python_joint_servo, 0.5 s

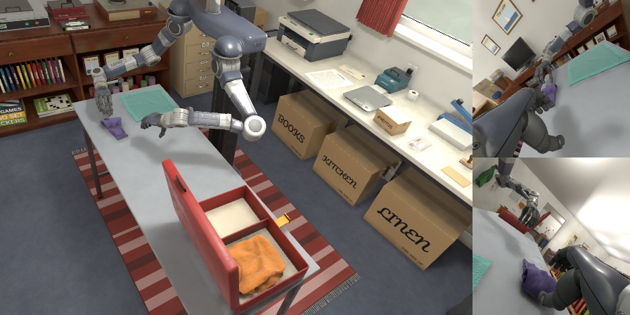R joints 56 40 -73 60 121 -75 -100, 496 -134 60, 14 66 -74, 15 73 67, 56, tips 15 11 124, 21 82 125, 4 82 126, -13 82 121, -27 85 110. L joints 84 58 -105 112 94 -51 -53, 378 133 107, 9 -25 -96, -33 91 -27, 59, tips 15 -10 124, 21 -84 125, 4 -84 125, -13 -85 122, -28 -87 109. Torso joints 556. Base. Camera 862 1267 1120, -49 -55 -68, -82 56 13
right.servo_j([0.986, 0.698, -1.276, 1.053, 2.115, -1.302, -1.753])
right.gripper.move(0.056)
right.move_thumb(0.015, 0.011, 0.124)
right.move_index(0.021, 0.082, 0.125)
right.move_middle(0.004, 0.082, 0.126)
right.move_ring(-0.013, 0.082, 0.121)
right.move_little(-0.027, 0.085, 0.110)
left.servo_j([1.458, 1.015, -1.828, 1.946, 1.646, -0.885, -0.917])
left.gripper.move(0.059)
left.move_thumb(0.015, -0.010, 0.124)
left.move_index(0.021, -0.084, 0.125)
left.move_middle(0.004, -0.084, 0.125)
left.move_ring(-0.013, -0.085, 0.122)
left.move_little(-0.028, -0.087, 0.109)
torso.move(0.556)
base.move(0.000, 0.000, 0.000)

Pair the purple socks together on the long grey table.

right.servo_j([0.938, 0.664, -1.241, 0.928, 2.188, -1.352, -1.874])
right.move_thumb(0.015, 0.012, 0.124)
right.move_ring(-0.013, 0.083, 0.121)
left.gripper.move(0.060)
left.move_index(0.021, -0.083, 0.125)
left.move_ring(-0.013, -0.084, 0.122)
